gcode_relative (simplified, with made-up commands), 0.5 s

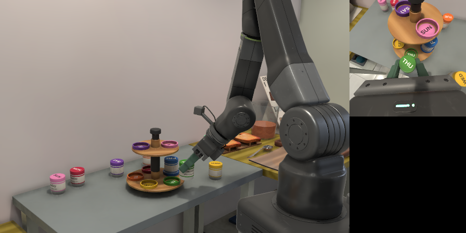R 399 144 890, 48 46 -75, 70 -71 0, 41. Camera -567 652 1309, 87 -42 -24, -43 -90 1

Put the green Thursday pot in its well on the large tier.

G91 G1 X22.1 Y12.7 Z-5.9 A0.2 B-0.4 C0.0 S37.3
